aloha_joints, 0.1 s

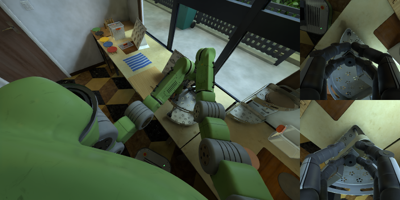R joints -18 50 16 43 125 140 -146, 653 -18 320, 0 -1 -100, 32 -95 0, 19, tips 18 -18 146, 18 17 147, -18 20 147, -18 -19 146. L joints -18 -6 88 28 122 145 -26, 514 60 321, -1 0 -100, 97 23 0, 0, tips 18 9 143, 18 -6 142, -18 -17 146, -18 18 146. Torso joints 825. Base. Camera 97 31 897, 47 24 -85, 45 -89 0
[-0.311, -0.098, 1.542, 0.496, 2.132, 2.530, -0.462, 0.00, 0.018, 0.009, 0.143, 0.018, -0.006, 0.142, -0.018, -0.017, 0.146, -0.018, 0.018, 0.146, -0.307, 0.872, 0.282, 0.752, 2.189, 2.450, -2.540, 0.15, 0.018, -0.018, 0.146, 0.018, 0.017, 0.147, -0.018, 0.020, 0.147, -0.018, -0.019, 0.146, 0.825, 0.000, 0.000, 0.000]

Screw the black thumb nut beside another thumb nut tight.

[-0.313, -0.100, 1.543, 0.501, 2.127, 2.533, -0.465, 0.21, 0.018, 0.023, 0.147, 0.018, -0.023, 0.147, -0.018, -0.022, 0.147, -0.018, 0.023, 0.147, -0.306, 0.871, 0.283, 0.753, 2.189, 2.452, -2.540, 0.12, 0.018, -0.017, 0.146, 0.018, 0.016, 0.146, -0.018, 0.018, 0.146, -0.018, -0.019, 0.147, 0.824, 0.000, 0.000, 0.000]
